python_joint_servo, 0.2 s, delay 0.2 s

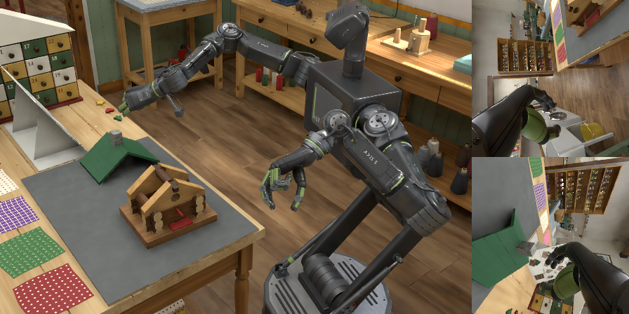R joints 114 45 -122 88 46 -64 27, 640 -387 214, 18 -74 -64, 97 24 0, 35, tips 15 21 124, 24 72 126, 6 72 126, -10 40 66, -21 39 60. L joints 59 73 -23 128 58 -93 -9, 444 395 310, 35 61 -71, -86 50 0, 35, tips 15 -22 124, 24 -72 126, 6 -72 125, -10 -40 66, -21 -39 59. Torso joints 368. Base. Camera 900 1237 1049, -31 -78 -54, -93 37 0
right.servo_j([1.991, 0.782, -2.127, 1.532, 0.802, -1.121, 0.477])
right.gripper.move(0.035)
right.move_thumb(0.015, 0.021, 0.124)
right.move_index(0.024, 0.072, 0.126)
right.move_middle(0.006, 0.072, 0.126)
right.move_ring(-0.010, 0.040, 0.066)
right.move_little(-0.021, 0.039, 0.060)
left.servo_j([1.029, 1.281, -0.401, 2.228, 1.007, -1.628, -0.156])
left.gripper.move(0.035)
left.move_thumb(0.015, -0.022, 0.124)
left.move_index(0.024, -0.072, 0.126)
left.move_middle(0.006, -0.072, 0.125)
left.move_ring(-0.010, -0.040, 0.066)
left.move_little(-0.021, -0.039, 0.059)
torso.move(0.368)
base.move(0.000, 0.000, 0.000)

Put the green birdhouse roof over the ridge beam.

right.servo_j([1.909, 0.691, -2.104, 1.349, 0.819, -1.048, 0.441])
right.gripper.move(0.044)
right.move_thumb(0.015, 0.017, 0.124)
right.move_index(0.024, 0.076, 0.126)
right.move_middle(0.006, 0.077, 0.126)
right.move_ring(-0.010, 0.040, 0.065)
left.move_middle(0.007, -0.073, 0.125)
left.move_little(-0.021, -0.039, 0.060)
